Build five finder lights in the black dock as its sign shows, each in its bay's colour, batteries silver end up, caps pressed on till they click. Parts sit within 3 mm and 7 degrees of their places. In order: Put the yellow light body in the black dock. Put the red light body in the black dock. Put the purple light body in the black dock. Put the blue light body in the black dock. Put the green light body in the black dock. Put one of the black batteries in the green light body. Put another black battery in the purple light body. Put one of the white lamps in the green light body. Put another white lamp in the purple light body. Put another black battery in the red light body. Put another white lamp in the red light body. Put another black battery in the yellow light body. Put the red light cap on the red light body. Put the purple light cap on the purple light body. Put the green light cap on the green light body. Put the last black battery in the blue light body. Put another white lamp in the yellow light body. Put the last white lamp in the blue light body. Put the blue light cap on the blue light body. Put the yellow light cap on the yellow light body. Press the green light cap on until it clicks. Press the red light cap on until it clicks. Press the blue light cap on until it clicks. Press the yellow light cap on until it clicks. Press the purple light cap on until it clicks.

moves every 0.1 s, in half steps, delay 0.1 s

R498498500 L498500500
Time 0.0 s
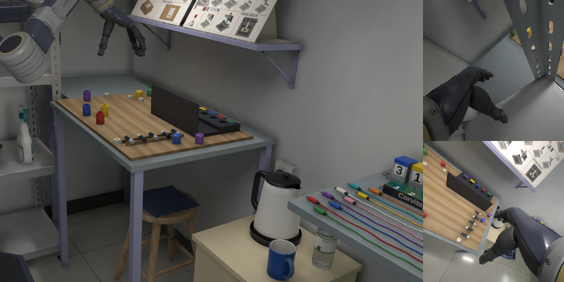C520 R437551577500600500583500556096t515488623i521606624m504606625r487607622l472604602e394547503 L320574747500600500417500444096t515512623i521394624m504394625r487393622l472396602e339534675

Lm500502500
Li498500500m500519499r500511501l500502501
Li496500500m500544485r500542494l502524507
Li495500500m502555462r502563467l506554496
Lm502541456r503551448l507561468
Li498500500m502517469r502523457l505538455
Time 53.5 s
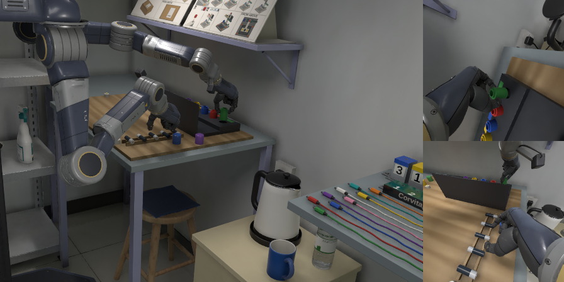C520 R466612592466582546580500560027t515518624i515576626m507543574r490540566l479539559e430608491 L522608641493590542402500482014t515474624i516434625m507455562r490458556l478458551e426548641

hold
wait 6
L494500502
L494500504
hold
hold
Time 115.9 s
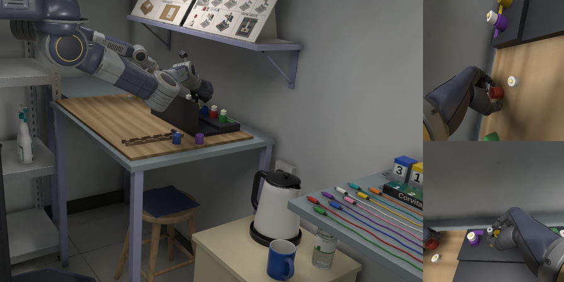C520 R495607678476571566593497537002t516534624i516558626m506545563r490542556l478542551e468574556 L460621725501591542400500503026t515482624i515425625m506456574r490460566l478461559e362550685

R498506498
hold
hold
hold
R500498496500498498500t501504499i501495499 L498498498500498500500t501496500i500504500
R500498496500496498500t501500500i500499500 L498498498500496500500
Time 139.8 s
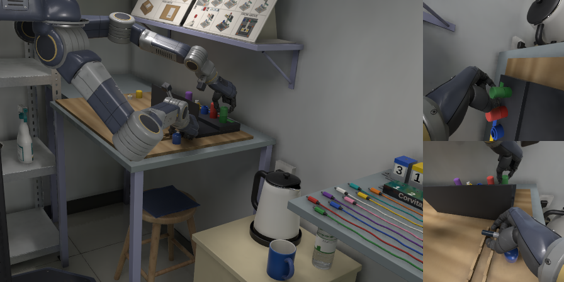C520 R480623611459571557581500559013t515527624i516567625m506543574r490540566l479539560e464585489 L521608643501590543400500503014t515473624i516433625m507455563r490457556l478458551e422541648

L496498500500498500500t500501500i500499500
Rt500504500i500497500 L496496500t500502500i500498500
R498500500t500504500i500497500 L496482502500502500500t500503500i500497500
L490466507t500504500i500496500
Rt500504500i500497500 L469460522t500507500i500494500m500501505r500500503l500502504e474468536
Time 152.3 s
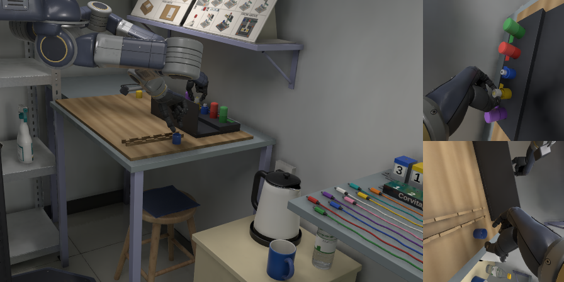C520 R480612596540591486533500594026t515519624i515575625m506543574r490540566l479539560e486542511 L495608678502591541400501503008t515471624i515438625m506457568r490459561l479460555e395536675

hold
L498500498
hold
hold
hold
Lt500498500i500502500
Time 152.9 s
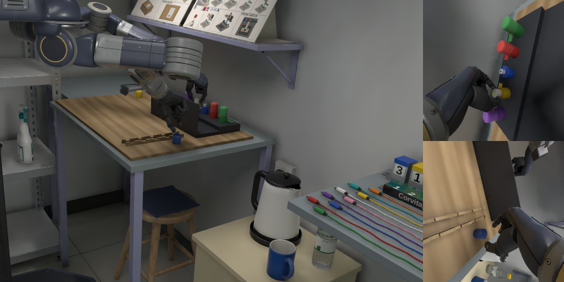C520 R480612596540591486533500594026t515519624i515575625m506543574r490540566l479539560e486542511 L495609678502591541400501503008t515471624i515438625m506457568r490459561l479460555e395536675

L498498498500498500500t500499500i500501500
Lt500502500i500499500
L498496498t500503500i500497500
L496482500t500504500i500496500e502486498
L492464504t500506500i500492500m500500502r500500501l500500501
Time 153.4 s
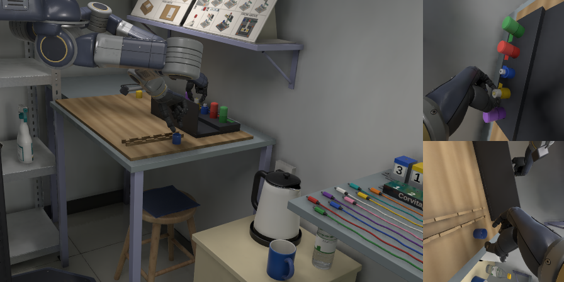C520 R480612596540591486533500594026t515519624i515575625m506543574r490540566l479539560e486542511 L495608678502591541400501502012t515473624i515436626m506457568r490459561l479460555e395535675

L475456520500498500500t500504500r500500502l500500502
L454456535500494500500m500500502r500501504
L435468554500490500500m500500502r500501503l500500502e445472521
L424484563500488500500m500500502r500500502l500500502
L420506567502488502500m500500502r500500502
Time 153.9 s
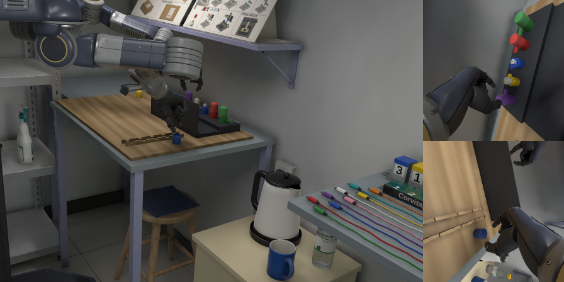C520 R480612596540591486533499594026t515519624i515575625m506543574r490540566l479539560e486542511 L484598688500591541400501496020t515478624i515429626m506457571r490460564l478460557e382527680

L424524565502488502500m500500502e441504518
L427538560500488502500m500500502l500501501e447514515
L431544556500490500500l501501501e453520513
L441542548500492500500e460518508
L452532539502492502500
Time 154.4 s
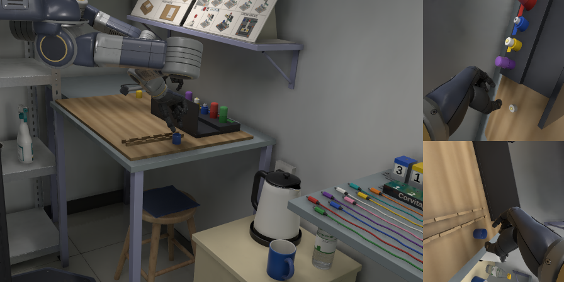C520 R480612596540591486533500594026t515519624i515575625m506543574r490540566l479539560e486542511 L464607705495591542401501486020t515478624i515428626m507457574r490460566l479461559e367531684

L467520526502494502500
L481512513
L490506505
hold
hold
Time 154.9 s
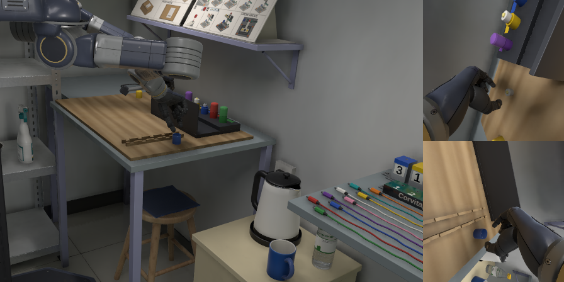C520 R480612596540591486533500594026t515519624i515575625m506543574r490540566l479539560e486542511 L458612711493590542401500483020t515478624i515428626m507457574r490460566l479461559e363533685

hold
hold
hold
L500498496
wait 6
L498512498500498500500
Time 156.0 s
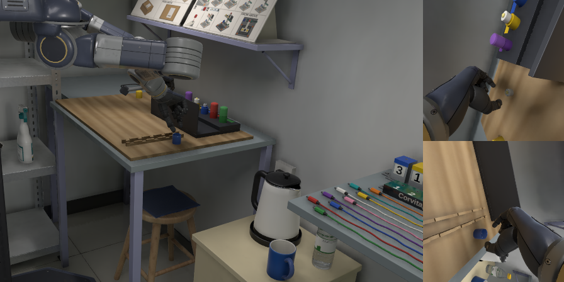C520 R480612596540591486533500594026t515519624i515575625m506543574r490540566l479539560e486542511 L458612711493590542401500483020t515478624i515428626m507457574r490460566l479461559e364533685

L498528498
L498536498
L498538498
L498532498500500498500e508524502
L500522498e506514498
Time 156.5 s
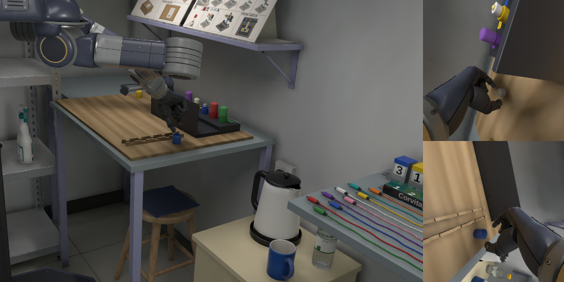C520 R480612596540591486533500594026t515519624i515575625m506543574r490540566l479539560e486541511 L458621711492591542402500482020t515478624i515428626m507457574r490460566l479461559e365539685

L500514498
L498508496
L498500498
hold
hold
L500498498500498500500t500496500i499505500
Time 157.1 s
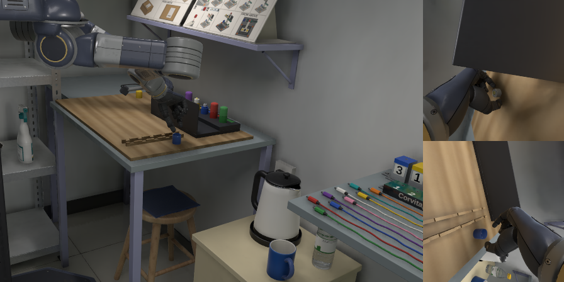C520 R480612596540591486533500594026t515519624i515575625m506543574r490540566l479539560e486542511 L458623711493591542402501482020t515478624i515428626m507457574r490460566l479461559e365541685

Lt500495500
L500498498500498500500t500495500i500506500
Lt500496500i501506500
Lt500496500i501506500
Lt500496500i501506500
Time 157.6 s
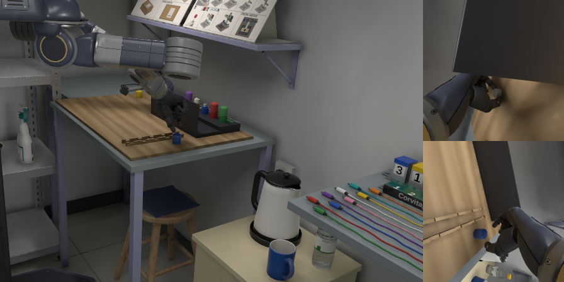C520 R480612596540591486533500594026t515519624i515575625m506543574r490540566l479539560e486542511 L458623711492591541402500480011t515472624i515436626m507457574r490460566l479461559e365541685

Lt500500499i500502500
L498496498t500496499i500506498m500500499r500500499l500500499
L500482496500502500500t501491498i501509497m500500497r500500497l500500497
L504466492
L517452481500502500500t501490498i501508498m500500497r500500497l501500497
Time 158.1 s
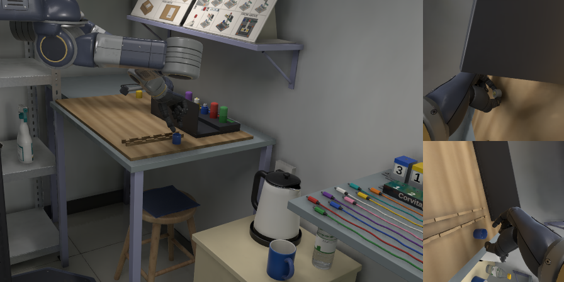C520 R480612597540591486533500594026t515519624i515575625m506543574r490540566l479539560e486542511 L458621710492591541402500481008t515471624i515439625m507457572r490460564l479461557e365539685

L530444468m500500497r500500497e530464494
L545444453m500500497r500500497l500499498
L555446445m500500497r500500497l500500498
L557448443
L557448443m500500497r500500497l500499498e555478483
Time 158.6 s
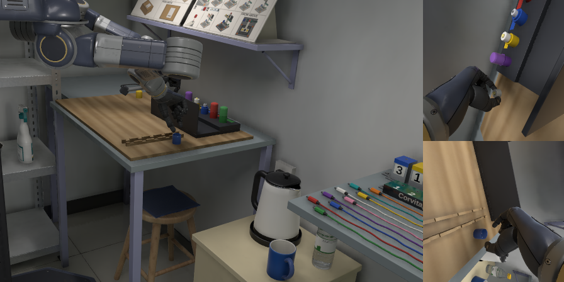C520 R480612596540591486533500594026t515519624i515575625m506543574r490540566l479539560e486542511 L471605698493591541402500482008t515471624i515439626m507456568r491460560l479460554e375531683

L560458438e563482478
L564472434m500500497r499499498l500499498e571492474
L566488434e574504470
L566502434e574514466
L566512434m500499498r500498499l500499499e576518459
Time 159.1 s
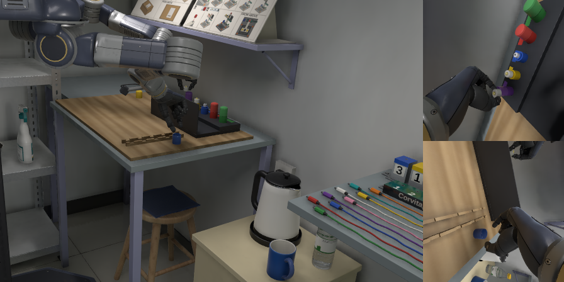C520 R480612596540591486533500594026t515519624i515575625m506543574r490540566l479539560e486542511 L487599682493591541402500482008t515471624i515439626m507456564r490460557l479459552e394529675

L564514436
L555514445
L542512457
L526508470
L513504483
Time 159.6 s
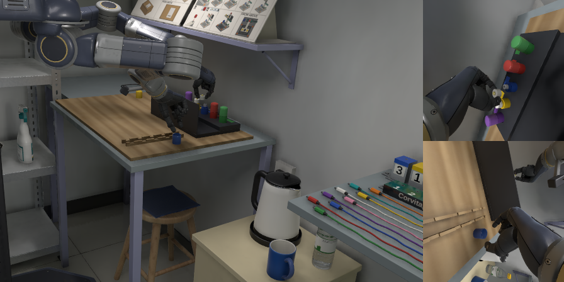C520 R480612596540591486533500594026t515519624i515575625m506543574r490540566l479539560e486542511 L502603668492591541402500482009t515471624i515439626m507455562r490458556l478458551e408535665

L504502492
hold
hold
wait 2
L496498502
hold
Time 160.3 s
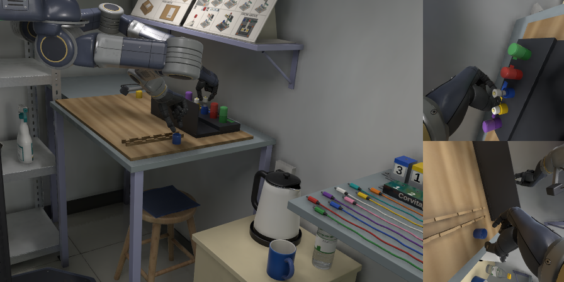C520 R480612596540591486533499594026t515519624i515575625m506543574r490540566l479539560e486542511 L504604666493591541402500482009t515471624i515439626m507455562r490458556l478458551e409535665

hold
hold
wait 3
R498518500500502500500 L500502500
R498538500 L500506500
R498540500 L500508500
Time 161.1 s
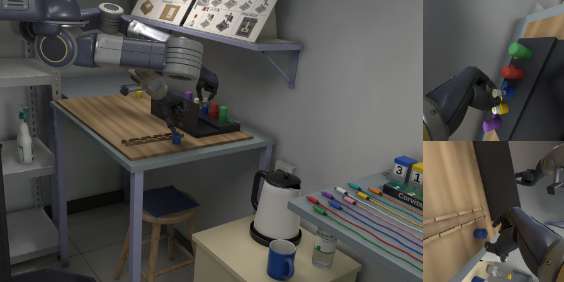C520 R480615596540591486534500594026t515519624i515575625m506543574r490540566l479539560e486545512 L504604667493591541402500482009t515471624i515439626m507455562r490458556l478458551e409536665

R498530498 L498508500
R498518498 L498508498
R498510498 L498510498
R498504500e500496506 L498512498e506504494
Re500494508 L496510500
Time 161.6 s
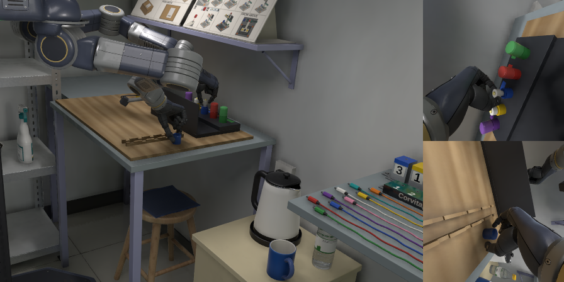C520 R480622596540591486534500594026t515519624i515575625m506543574r490540566l479539560e486548513 L504607667493591541402500482009t515471624i515439626m507455562r490458556l478458551e410537664

L498506500
L498504500
hold
hold
R498498500500498500500t500504500i500497500 Lt500493498i501507498r500499499
